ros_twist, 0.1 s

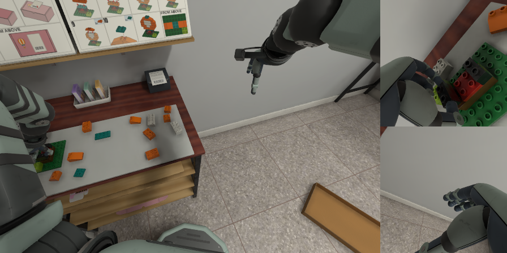R 550 -115 1104, 0 0 -100, 100 0 0, 81, tips 13 -10 103, 18 89 104, 3 90 105, -11 90 102. L 325 599 850, 0 0 -100, 44 -90 0, 16, tips 14 -19 91, 14 -58 92, 5 -38 53, -9 -36 47. Base. Camera 128 12 1398, 60 8 -79, 14 -99 0

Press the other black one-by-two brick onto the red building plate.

right_twist: {linear: {x: 0.000, y: 0.000, z: 0.000}, angular: {x: 0.00, y: 0.00, z: 0.00}}
right_gripper: {position: 0.081}
right_thumb: {thumb_x: 0.000, thumb_y: 0.000, thumb_z: 0.000}
right_index: {index_x: 0.000, index_y: 0.000, index_z: 0.000}
right_middle: {middle_x: 0.000, middle_y: 0.000, middle_z: 0.000}
right_ring: {ring_x: 0.000, ring_y: 0.000, ring_z: 0.000}
left_twist: {linear: {x: 0.004, y: 0.004, z: -0.010}, angular: {x: -0.01, y: -0.01, z: -0.02}}
left_gripper: {position: 0.001}
left_thumb: {thumb_x: 0.000, thumb_y: 0.000, thumb_z: 0.000}
left_index: {index_x: 0.000, index_y: 0.000, index_z: 0.000}
left_middle: {middle_x: 0.000, middle_y: 0.000, middle_z: 0.000}
left_ring: {ring_x: 0.000, ring_y: 0.000, ring_z: 0.000}
cmd_vel: {linear: {x: 0.000, y: 0.000}, angular: {z: 0.00}}
